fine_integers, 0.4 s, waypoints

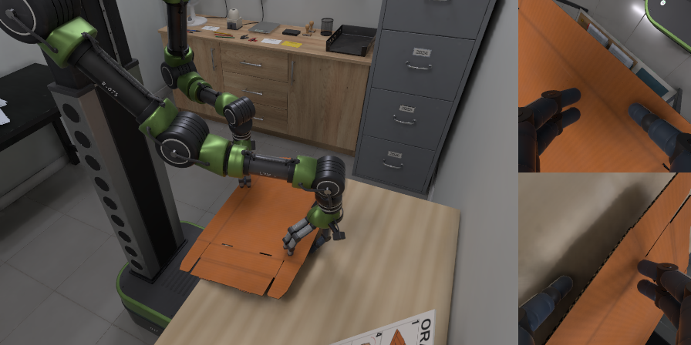R 601 -108 840, -34 -41 -85, -53 -66 53, 68, tips 0 -43 145, 12 42 146, -12 42 146. L 329 79 823, 29 -48 -83, -42 71 -56, 50, tips 0 34 145, 12 -33 147, -12 -33 147. Base. Camera 790 -667 1595, -37 67 -64, 89 45 -4
60140,-10818,83961,24556,-8635,-2593,6775,0,-4282,14538,1151,4203,14621,-1152,4203,14621,32853,7934,82287,-7563,27596,-8441,4960,0,3368,14522,1151,-3301,14678,-1152,-3302,14678,0,0,0

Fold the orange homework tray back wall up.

59737,-10841,83966,24531,-8622,-2620,6784,0,-4214,14540,1152,4164,14624,-1152,4164,14624,38107,4641,86196,-6081,28246,-8644,5031,0,3416,14530,1151,-3323,14698,-1151,-3323,14698,10,86,4
